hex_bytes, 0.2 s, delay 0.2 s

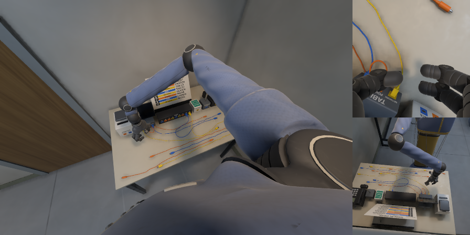R -257 830 463, 3 100 6, -64 6 -76, 25, tips 0 -25 159, 15 23 160, -15 23 160. Base. Camera 938, 0 79 61, 100 0 0

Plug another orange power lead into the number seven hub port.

8CB87E7F87E27E763CD50800800800800800800800800800800800800
